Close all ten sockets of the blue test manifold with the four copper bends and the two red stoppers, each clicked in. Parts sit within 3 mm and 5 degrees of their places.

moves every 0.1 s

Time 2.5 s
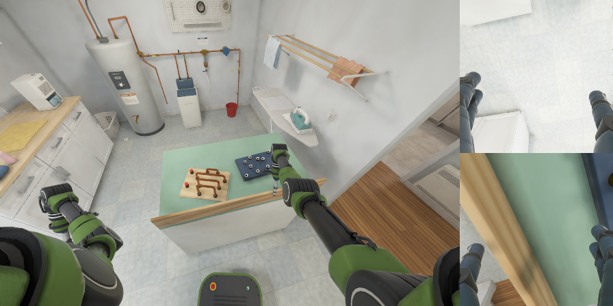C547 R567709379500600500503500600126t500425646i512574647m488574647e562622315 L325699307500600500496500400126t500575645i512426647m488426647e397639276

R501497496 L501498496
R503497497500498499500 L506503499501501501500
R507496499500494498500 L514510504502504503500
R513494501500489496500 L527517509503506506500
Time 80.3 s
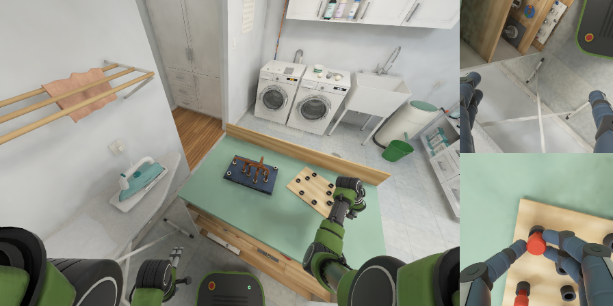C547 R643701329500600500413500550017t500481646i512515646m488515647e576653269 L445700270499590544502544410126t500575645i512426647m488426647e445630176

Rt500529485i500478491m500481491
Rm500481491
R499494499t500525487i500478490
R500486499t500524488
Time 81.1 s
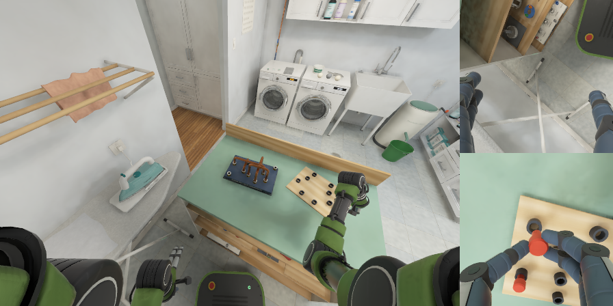C547 R642693330500600500412500548013t500485644i512515646m488514646e576653270 L445700270499590544502544410126t500575645i512426647m488426647e445630176

R464479542500483500500
R457485550500481500500
R453491553500479500500
R452495554500479501500
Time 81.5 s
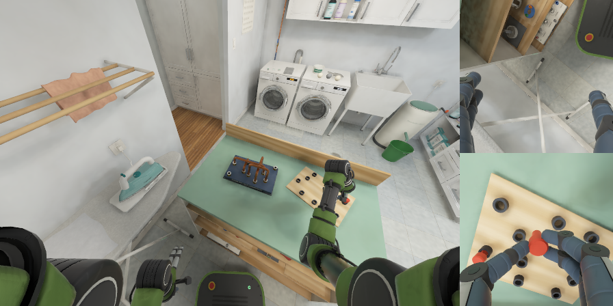C547 R629686346501600500404501528013t500485644i512515646m488514646e574651277 L445700270499590544502544410126t500575645i512426647m488426647e445630176

R452496554500479501500
R452498553500479501500t500525487i500476490m500479490
R452498553500479500500i500477490
R451498552501479500500t500527486i500475489m500477489
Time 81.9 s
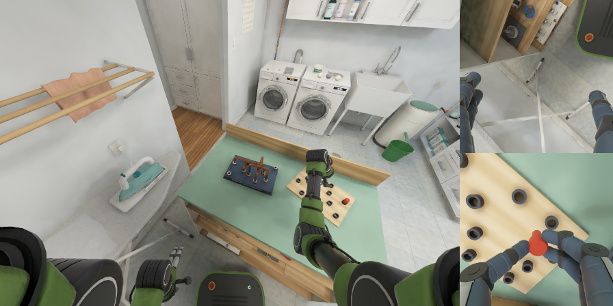C547 R614685364500600499400500504013t500485644i512515647m488514646e570648285 L445700270499590544502544410126t500575645i512426647m488426647e445630176

R451498552501479500500t500530483i500472486m500475487
R451498552501479500500t500533480i500470484m500472485
R451498551501478500500
R450498551501478501500
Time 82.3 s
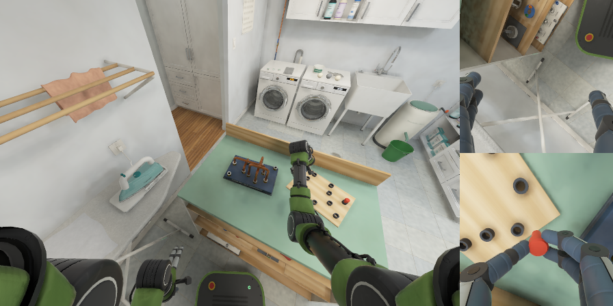C547 R598685382501600499402500480012t500485644i512514646m488514646e565643295 L445700270499590544502544410126t500575645i512426647m488426647e445630176

R451498550501479501500t500532481
R452497549501480500500
R457497542501482500500
R465497534501485500500
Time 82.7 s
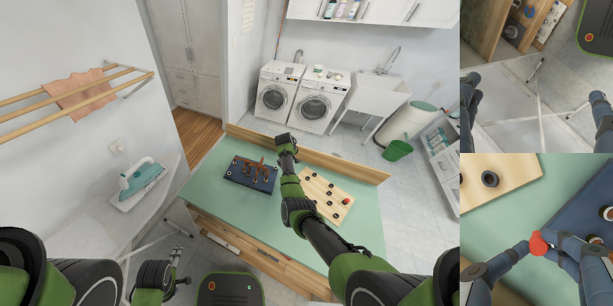C547 R582684398501600499410500457012t500485644i512514646m488514646e560635305 L446700270499590544502544410126t500575645i512426647m488426647e445630176

R476498522501490500500
hold
R495499504t500530483i500471485m500474486
R499499500501499501500t500525488i500476489m500478490
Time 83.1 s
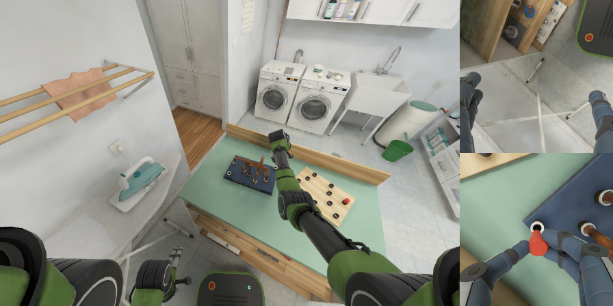C547 R576684404501600500414501450012t500485644i512514646m488514646e558631309 L446700270499590544502544410126t500575645i512426647m488426647e445630176

Rt500523489i500478490m500480490
hold
R500500499
R501504499499500502500
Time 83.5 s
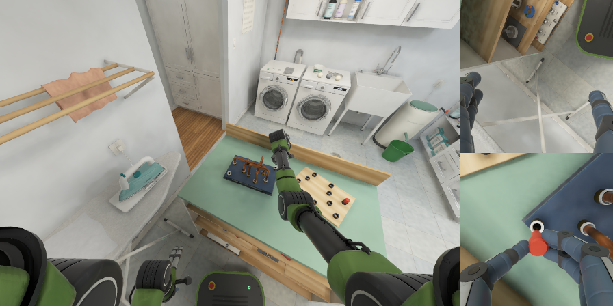C547 R576684404500600501414500449013t500485644i512515647m488514646e558631308 L446700270499590544502544410126t500575645i512426647m488426647e445630176

R501510500498500504500
R502514500498500504500
R501515500499500504500
R501516500
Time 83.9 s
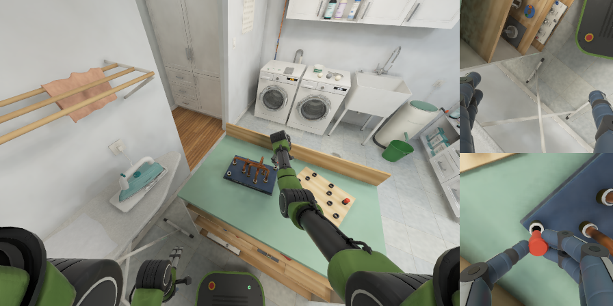C547 R576687404496600499414496449013t500485644i512515647m488514646e559630310 L446700270499590544502544410126t500575645i512426647m488426647e445630176

R500516499
R500517499500500500500
R500517499
R500517499
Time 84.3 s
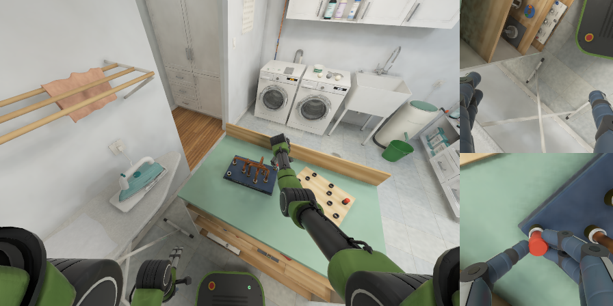C547 R576694404495600498414495449013t500485644i512515647m488514646e559629311 L446700270499590544502544410126t500575645i512426647m488426647e445630176

R500516499
R500514499
R500515498t500524489i500476489m500478490
R500515499t500527486i500473487m500476488
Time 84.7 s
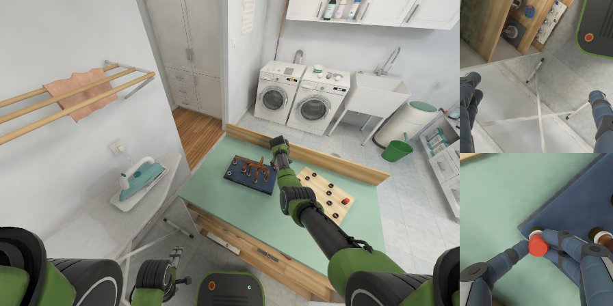C547 R576696406495600499414495449012t500485644i512515646m488514645e560628313 L446700271499590544502544410126t500575645i512426647m488426647e445630177

R500514499t500532481i500471486m500474488
R500509499t500533480i500470485m500473487
R500503499
R500498499
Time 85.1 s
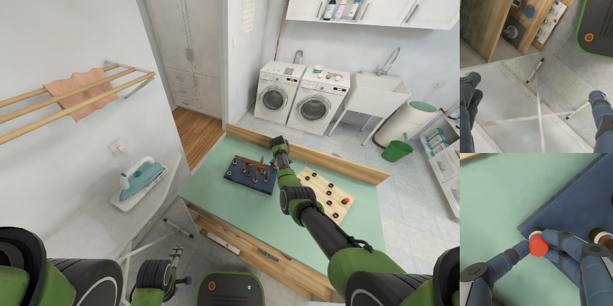C547 R576697406495600499414495449012t500486643i512515646m488514645e560628313 L446700271499590544502544410126t500575645i512426647m488426647e445630177

R500495499
R500494499
hold
Rt500529484i500472487m500475488
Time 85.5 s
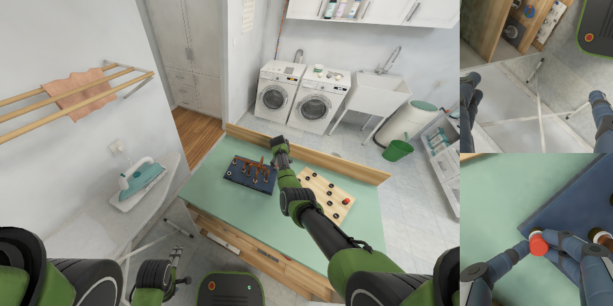C547 R576696404495600498414494449012t500486643i512515646m488515646e559629310 L445700270499590544502544410126t500575645i512426647m488426647e445630176

R500495499t500532481i500470485m500472486
Rt500532480
Ri500470484
R500496499t500518492i500484494m500485494
R500498499t500500501i500499500m500499500
R500497499t500498500i500501500m500501500
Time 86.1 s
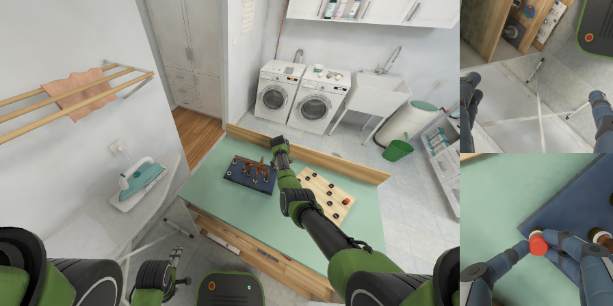C547 R576696404495600498414494449013t500485644i512515647m488515646e559629310 L445700270499590544502544410126t500575645i512426647m488426647e445630175

R500495499t500498500i500502500m500502500
R501489499t500497499i500503499m500503499
R503479499t500492500i500509499m500508499
R512474494500502500500t500489501i500512499m500512500
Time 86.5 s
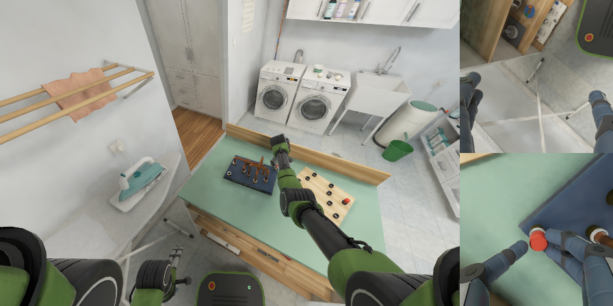C547 R576693405495600499414495449022t500480644i512520647m488519646e560629310 L446700270499590544502544410126t500575645i512426647m488426647e445630176

R525475486499504500500i500509499m500509500
R539482477499506500500i500504500
R549488470499508499500m500501500
R556493466500509499500
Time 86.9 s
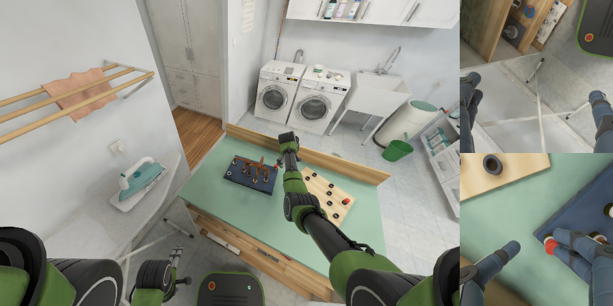C547 R587686399495600498411495454040t500472645i512528646m488528646e564633306 L446700270499590544502544410126t500575645i512426647m488426647e445630176

R559496464500510499500
R559499463500510499500
R559500462499510499500
R559500462499510499500
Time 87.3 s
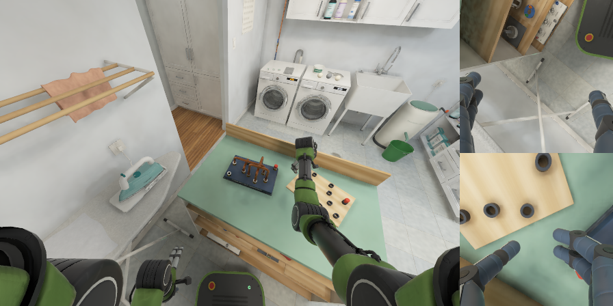C547 R604685389496600499407496463040t500471645i512528646m488528646e571639299 L445700270499590544502544410126t500575645i512426647m488426647e445630176

R559501461499510499500
R558500461500510498500
R558501460500510498500
R557500461500510498500
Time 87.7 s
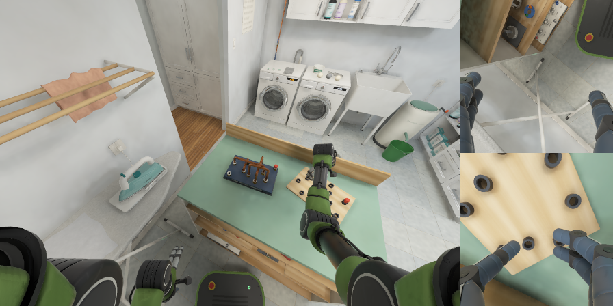C547 R626686375497600499403497476040t500471645i512528646m488528646e577642292 L445700270499590544502544410126t500575645i512426647m488426647e445630176

R557500460500510499500
R557500460500510499500
R557499460500510498500
R556499460501510498500
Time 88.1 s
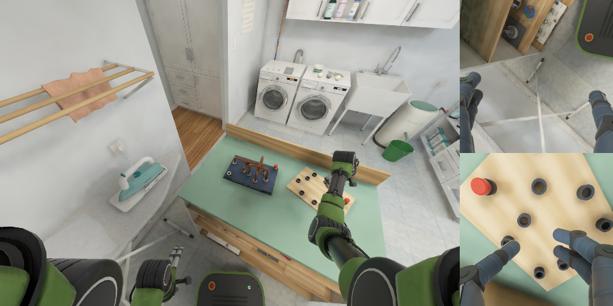C547 R645686362498600499401498487040t500471645i512528646m488528646e584643287 L445700270499590544502544410126t500575645i512426647m488426647e445630176

R554499461501509498500
R547499465501508498500
R537499472500507499500
R525499480500505499500
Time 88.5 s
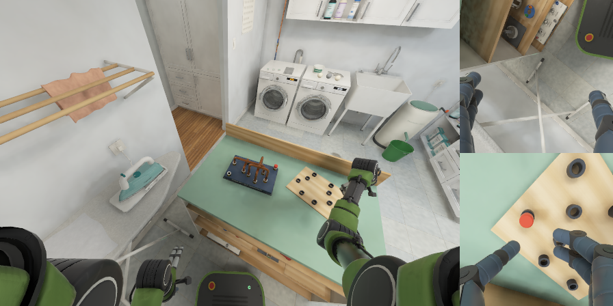C547 R662686351499600501400499497040t500471645i512528646m488528646e590642284 L445700270499590544502544410126t500575645i512426647m488426647e444630176

hold
hold
hold
hold
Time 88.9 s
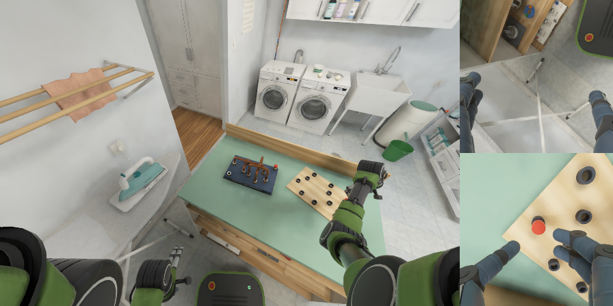C547 R665686348500600500400500499040t500471645i512528646m488528646e592642283 L445700270499590544502544410126t500575645i512426647m488426647e445630176

R499509499
R498519499
R498529498
R498533498499500499500
